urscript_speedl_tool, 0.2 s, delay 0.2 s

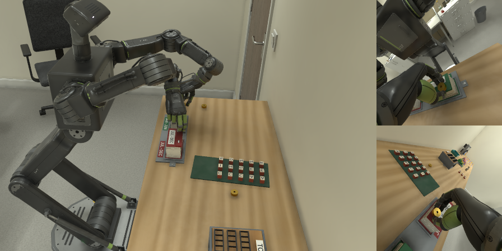R -8 787 1184, 2 100 -7, 25 -8 -97, 20, tips 15 28 124, 24 64 125, 6 61 124, -10 43 56, -22 42 51. L 4 785 1375, -9 100 0, 99 9 9, 20, tips 14 -28 125, 24 -63 126, 6 -63 126, -10 -42 56, -22 -42 51. Base. Camera 880, 2 55 84, 100 -3 0

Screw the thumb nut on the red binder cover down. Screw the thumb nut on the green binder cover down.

speedl(in_tool([0.001, -0.002, -0.008, 0.02, 0.13, -1.99]), a=5) # right
rq_move(165) # right
set_thumb([0.001, -0.009, 0.000]) # right
set_index([0.000, 0.000, 0.000]) # right
set_middle([0.000, 0.008, 0.005]) # right
set_ring([0.000, 0.000, 0.010]) # right
set_little([0.005, -0.006, 0.026]) # right
speedl(in_tool([0.008, 0.000, -0.008, 0.01, -0.14, -1.96]), a=5) # left
rq_move(162) # left
set_thumb([0.005, -0.006, 0.003]) # left
set_index([-0.005, 0.007, 0.003]) # left
set_middle([0.000, 0.000, 0.000]) # left
set_ring([0.000, 0.004, 0.012]) # left
set_little([0.001, 0.012, 0.018]) # left
set_base([0.000, 0.000, 0.00])
